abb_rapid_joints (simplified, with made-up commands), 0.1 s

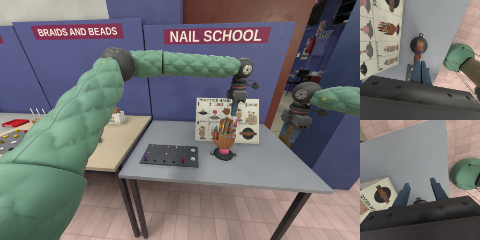R joints 107 47 -101 98 -79 90 -56, 811 -265 181, 0 0 -100, -97 -25 0, 53. L joints 116 23 -105 90 114 -86 -12, 797 -9 268, 0 0 -100, -96 -26 0, 1. Torso joints 488. Camera 144 31 521, 84 32 -44, 35 -94 0
T_ROB_R: MoveAbsJ [106.7,47.5,-100.8,97.5,-79.1,89.8,-55.5], v10, fine, tool0;
T_ROB_R: g_MoveTo 52.5;
T_ROB_L: MoveAbsJ [116.3,23.1,-105.0,90.1,113.7,-86.1,-11.7], v10, fine, tool0;
T_ROB_L: g_MoveTo 1.1;
Set_torso [487.8];

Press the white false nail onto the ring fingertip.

T_ROB_L: MoveAbsJ [115.8,23.1,-105.4,90.3,113.2,-85.4,-11.7], v80, fine, tool0;
T_ROB_L: g_MoveTo 0.1;
